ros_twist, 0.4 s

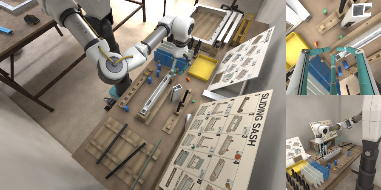R 490 22 923, 7 -5 -100, -93 -37 -4, 26, tips 0 -19 199, 18 10 199, -17 10 200. Base. Camera 626 -524 1590, -31 40 -86, 86 51 -7

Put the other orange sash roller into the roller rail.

twist: {linear: {x: 0.110, y: 0.119, z: -0.074}, angular: {x: -0.20, y: -0.05, z: 0.98}}
gripper: {position: 0.026}
thumb: {thumb_x: 0.000, thumb_y: 0.000, thumb_z: 0.000}
index: {index_x: 0.000, index_y: 0.000, index_z: 0.000}
middle: {middle_x: 0.000, middle_y: 0.000, middle_z: 0.000}
cmd_vel: {linear: {x: 0.000, y: 0.001}, angular: {z: 0.000}}
